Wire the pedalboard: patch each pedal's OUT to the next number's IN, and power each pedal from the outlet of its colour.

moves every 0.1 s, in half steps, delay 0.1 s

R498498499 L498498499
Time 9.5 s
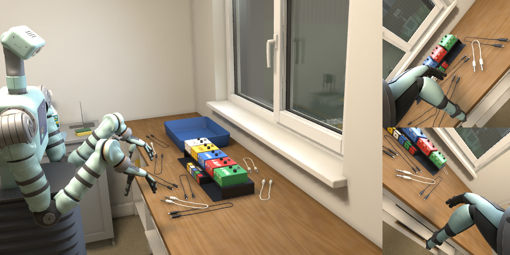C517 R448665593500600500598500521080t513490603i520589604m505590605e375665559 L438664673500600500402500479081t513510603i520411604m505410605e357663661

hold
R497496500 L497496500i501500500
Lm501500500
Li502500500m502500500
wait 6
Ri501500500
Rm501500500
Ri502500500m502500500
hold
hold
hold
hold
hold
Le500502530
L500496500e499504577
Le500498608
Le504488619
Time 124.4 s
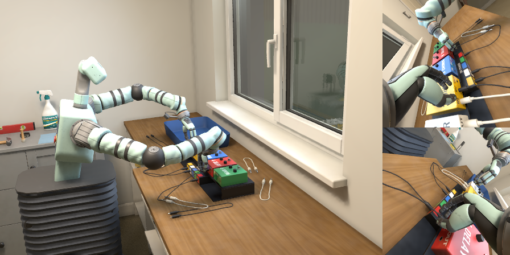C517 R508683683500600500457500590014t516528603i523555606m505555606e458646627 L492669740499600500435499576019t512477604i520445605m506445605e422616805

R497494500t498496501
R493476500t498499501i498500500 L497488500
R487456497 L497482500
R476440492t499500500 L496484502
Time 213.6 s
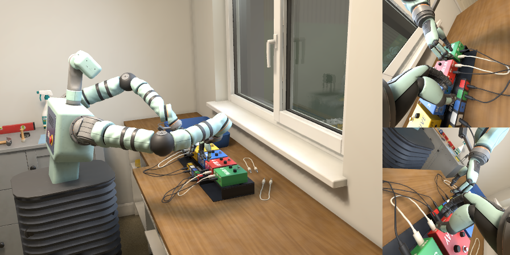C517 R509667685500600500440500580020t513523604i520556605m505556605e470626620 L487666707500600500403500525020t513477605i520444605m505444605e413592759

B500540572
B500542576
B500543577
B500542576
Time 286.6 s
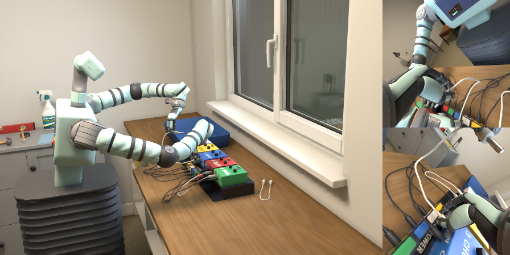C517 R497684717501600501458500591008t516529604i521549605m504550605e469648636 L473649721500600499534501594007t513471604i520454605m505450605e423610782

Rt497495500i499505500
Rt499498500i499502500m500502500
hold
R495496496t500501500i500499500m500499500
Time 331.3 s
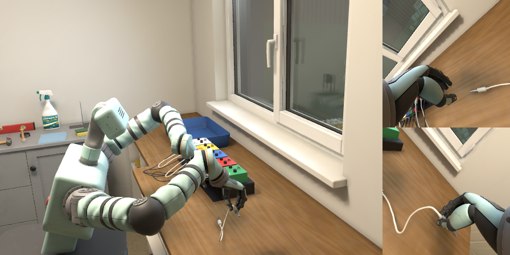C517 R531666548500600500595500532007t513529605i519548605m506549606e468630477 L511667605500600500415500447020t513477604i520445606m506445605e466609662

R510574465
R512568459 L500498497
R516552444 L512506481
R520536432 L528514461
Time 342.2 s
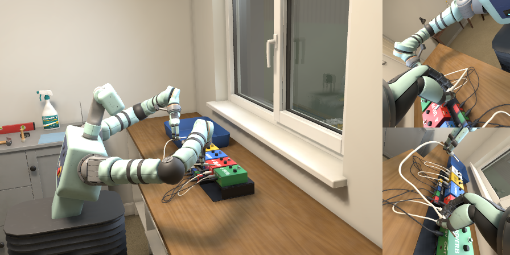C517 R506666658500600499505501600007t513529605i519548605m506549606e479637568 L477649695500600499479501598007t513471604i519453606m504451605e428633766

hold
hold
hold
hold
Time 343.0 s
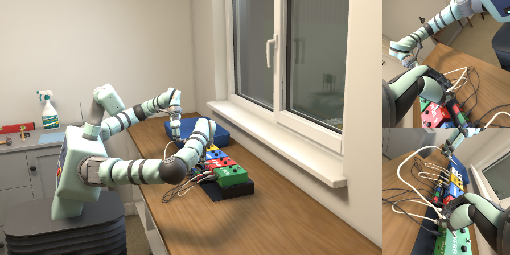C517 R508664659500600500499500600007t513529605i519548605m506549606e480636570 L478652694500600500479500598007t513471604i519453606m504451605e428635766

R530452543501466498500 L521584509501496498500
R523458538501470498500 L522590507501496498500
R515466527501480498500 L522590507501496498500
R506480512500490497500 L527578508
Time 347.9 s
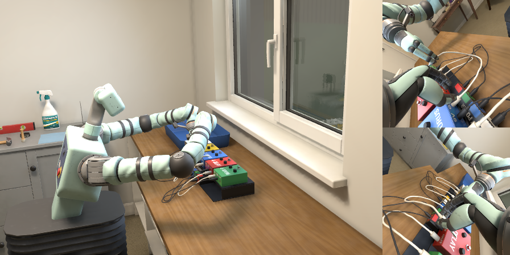C517 R499665675501600500467501594007t513529605i519548605m506549606e486639587 L498671701501600500470500595020t513477604i520445605m506444606e434648761

R423548531500488500500 L546480503502452501500
R434540527500490500500 L542488502500458500500
R450528519502492501500 L532492502500468500500
R469516511 L520494500500480500500
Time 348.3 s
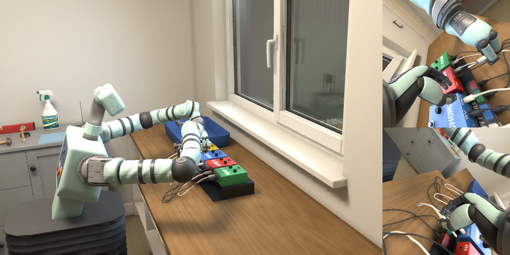C517 R482676682501600500459500591007t513529605i519548605m506549606e487645591 L508667701499600500439500579020t513477604i520445605m506444606e436642758

R486504505
hold
hold
R498498499
R509502502501498498500 L496498512
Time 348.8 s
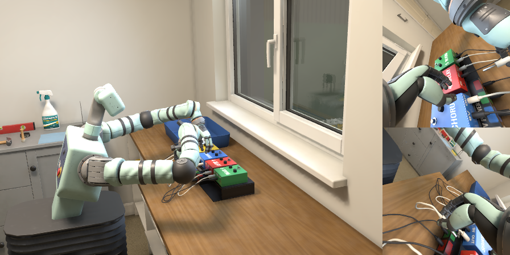C517 R481677683500600501458500591007t513529605i519548605m506549606e487646591 L510667701499600500436500577020t513477604i520445605m506444606e437642758

R527510508e501506511 L493498532
R540518513500498497500e503510520 L489500557500498500500
R548522517 L486502577
R546522515500498497500 L484502586500500497500
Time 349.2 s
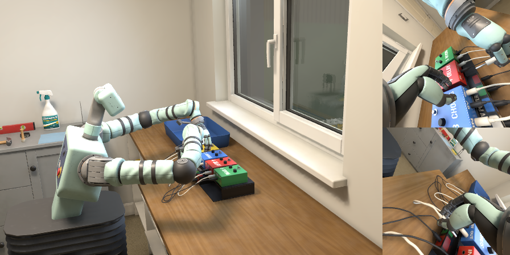C517 R487680684501600501457500590007t513529605i519548605m506549606e488647593 L509667708499600500435500576020t513477604i520445605m506444606e434643761

R539514512 L486502587
R524506508 L485500575500498500500
R509502502 L488500554
L493498532e492496507
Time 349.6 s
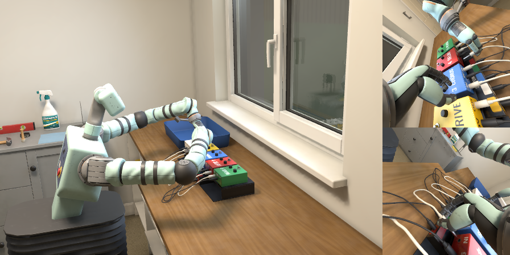C517 R495684687502600501456500590007t513529605i519548605m506549606e488650598 L506669727501600499435501576020t513477604i520445605m506444606e426645770

R497496498501502498500
L499496502
hold
hold
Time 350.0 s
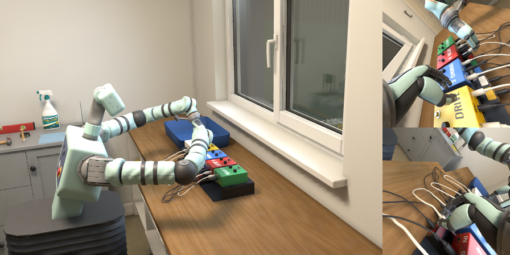C517 R495684687503600501457500590007t513529605i519548605m506549606e488650597 L505669731500600499435501576020t513477604i520445605m506444606e424644771

R504496501498500503500
R509496502497502508500
R509496502498502506500
R509496502
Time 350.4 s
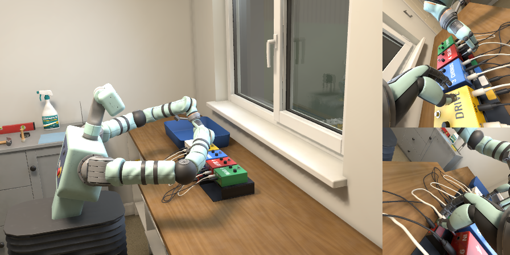C517 R496684688500600500457500590007t513529605i519548605m506549606e488650599 L505669731500600500435501576020t513477604i520445605m506444606e424644771

R509496502
R509496502
hold
hold
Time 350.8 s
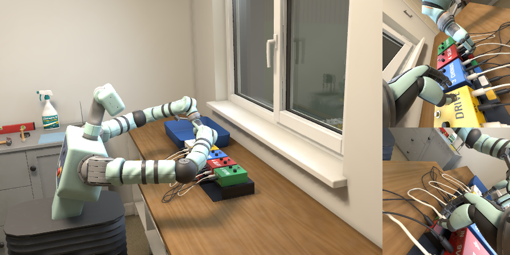C517 R499684689499600499458500591007t513529605i519548605m506549606e488650601 L505669731500600500435501576020t513477604i520445605m506444606e424644771

Rt501517493i499493497
Rt501515495i499494498m498492496
R501498498
R509498502m499491496
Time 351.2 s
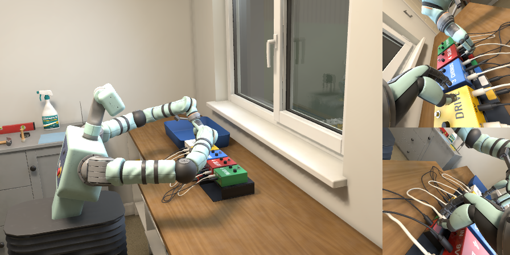C517 R499684688499600499458500591007t513529605i520548605m506549606e488650600 L505669731500600500435501576020t513477604i520445605m506444606e424644771

R516498505
R521500506t502518493i499492497m500490495
R525500504t501519493i499491497m499489495
R529500505t502521491i498490496m498488494
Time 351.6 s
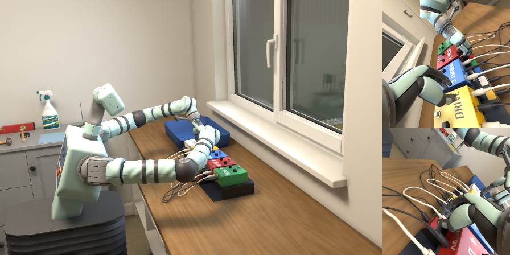C517 R502684690499600499457500590007t513529605i520548605m506550606e488650603 L505669731500600500435501576020t513477604i520445605m506444606e424644771

R535498504
R528500504
L501500498
hold
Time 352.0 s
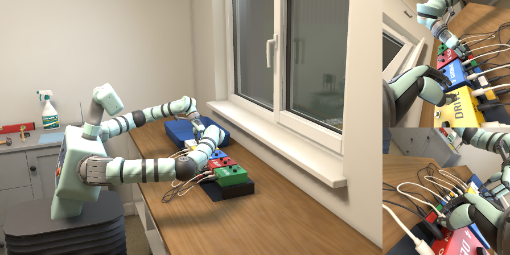C517 R506684691498600499457500590007t517532604i521551606m504551606e488651607 L505668731501600500435501576020t513477604i520445605m506444606e424644771

hold
R501500498t499518492
R491500498t498512495i497491496m501491495
R491500498500502500500t497501499i499499499m501498498
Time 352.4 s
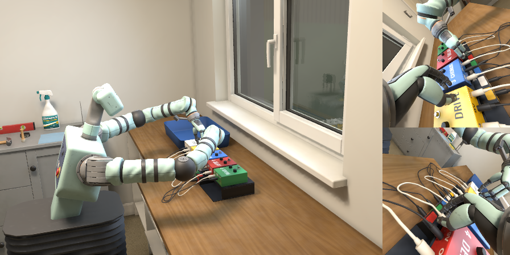C517 R506684691499600499457500590006t516532604i521551606m504551606e488651606 L505669731500600500435501576020t513477604i520445605m506444606e424644771

Rt498494500i500504500m501504499
Rt498493500i500505500
Rt498493501i500505500m500504500
R497492498 L494494498t500502500i500498500m500498500
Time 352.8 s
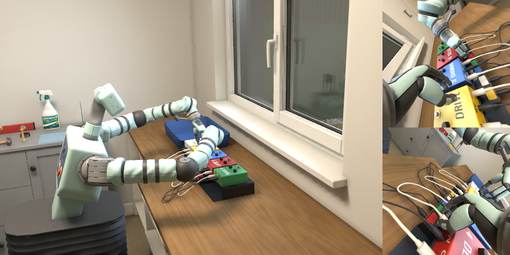C517 R505685691499600499458500591015t513526604i520553605m505554605e488651605 L505669731500600500435501576020t513477604i520445605m506444606e424644771

R494474498t500496500i500504500m500504500 L479492489501506498500
R486452495m500503500 L456486479501510498500
R471432485m500502500 L436480468500514500500
R458424473 L421476462499518502500
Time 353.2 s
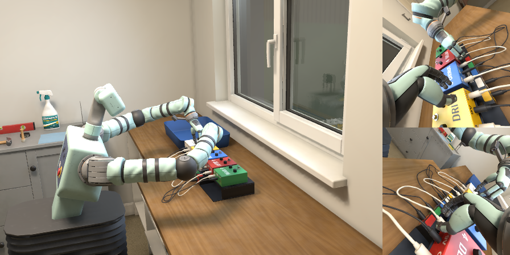C517 R504680690499600499458500591023t513521604i520557605m505557605e488648604 L501668729501600500438501578023t513478604i520443605m506443606e422644773

R448436450500504500500 L415474457500522503500
R441452426500508500500e491470417 L411474454500522503500
R439460415500508500500e482472405 L411474454500522500500
R438464414500508500500 L410474456499522502500
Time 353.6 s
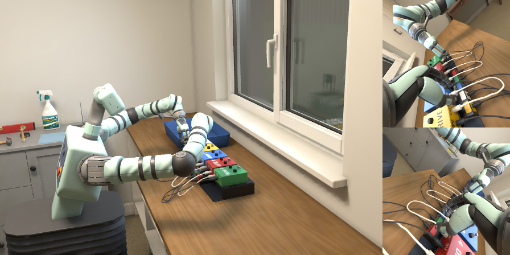C517 R493666680500600500461500592024t513521604i520558605m505558605e487640591 L483663720501600501450500587024t513479604i520443605m506442606e414641778

R438466417500508500500 L413476458499520502500
R443468423500508503500 L421478462499520502500
R456474439500506503500 L438482470500516503500
R469482456499504502500 L459486478500510503500
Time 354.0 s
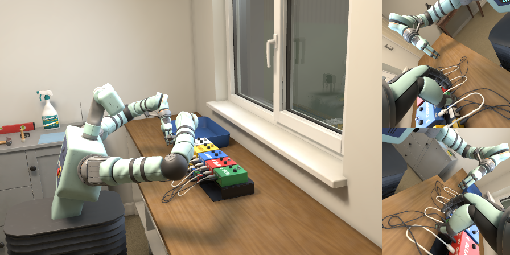C517 R481659662501600501467500594024t513521604i520558605m505558605e480634571 L465658711502600500464500593024t513479604i520443605m506442606e408638781

R483490477 L479492489499506502500
hold
hold
hold
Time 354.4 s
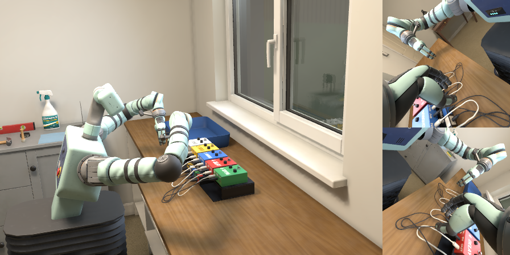C517 R477657656500600500469500595025t513521604i520558605m505558605e477632565 L459657708501600500468500595024t513479604i520443605m506442606e407637781

hold
hold
hold
hold
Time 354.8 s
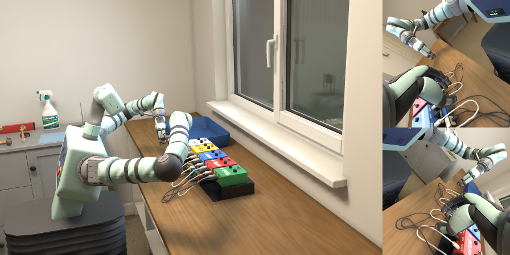C517 R477657656500600500468500595025t513521604i520558605m505558605e477632565 L459657708501600500468500595024t513479604i520443605m506442606e407637781

hold
hold
hold
hold
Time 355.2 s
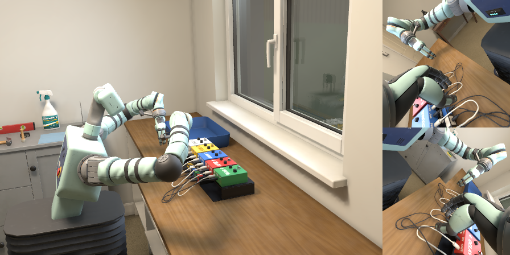C517 R477657656500600500468500595025t513521604i520558605m505558605e477632565 L459657708501600500468500595024t513479604i520443605m506442606e407637781

done
